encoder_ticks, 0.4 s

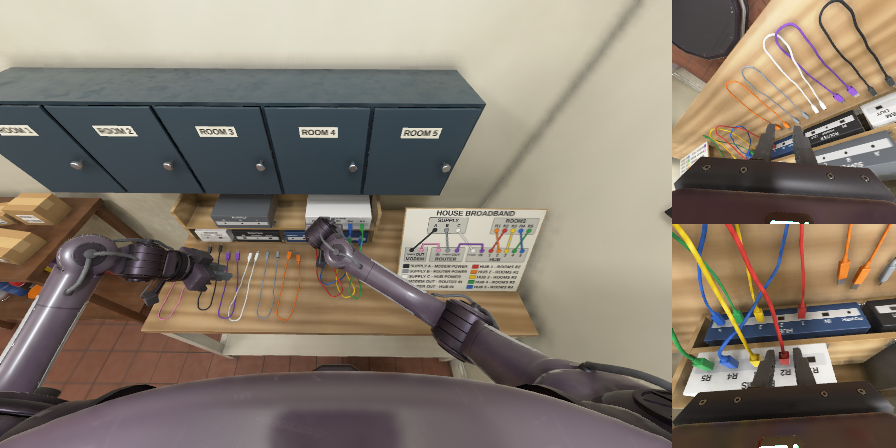R joints 30 6 -59 80 14 -70 47, 589 35 143, 63 -2 -78, 2 100 -1, 25. L joints -13 48 16 113 -82 -22 49, 410 317 184, 32 -33 -89, 71 70 0, 25. Torso joints 785. Base. Head 0 52. Camera 130 2 769, 61 0 -79, 0 -100 0
2389,2120,1378,2953,2206,1255,2579,25,1895,2593,2235,3335,1119,1802,2607,25,785,0,0,2048,2047,2639

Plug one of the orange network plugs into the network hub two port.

2394,2136,1353,3012,2226,1210,2577,28,1894,2593,2236,3336,1119,1802,2607,25,785,0,0,2048,2048,2639
